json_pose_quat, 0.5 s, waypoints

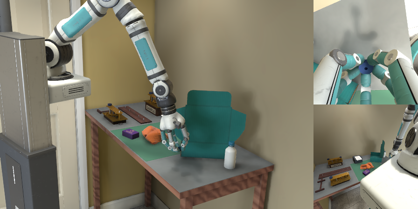R 314 -491 102, 13 -27 -95, -5 96 -28, 20, tips 0 -18 146, 17 -5 145, 11 15 146, -10 14 145, -16 -5 146. Camera -653 -1302 663, 69 67 -29, 70 -71 2
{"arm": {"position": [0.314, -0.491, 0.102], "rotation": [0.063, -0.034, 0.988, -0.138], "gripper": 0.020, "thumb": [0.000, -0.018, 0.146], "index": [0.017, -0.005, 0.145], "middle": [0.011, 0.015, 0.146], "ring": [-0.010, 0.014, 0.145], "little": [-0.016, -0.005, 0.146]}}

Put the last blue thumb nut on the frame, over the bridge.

{"arm": {"position": [0.272, -0.344, 0.102], "rotation": [0.058, -0.212, 0.962, -0.161], "gripper": 0.005, "thumb": [0.000, -0.011, 0.143], "index": [0.010, -0.003, 0.141], "middle": [0.005, 0.008, 0.142], "ring": [-0.006, 0.007, 0.141], "little": [-0.009, -0.002, 0.141]}}
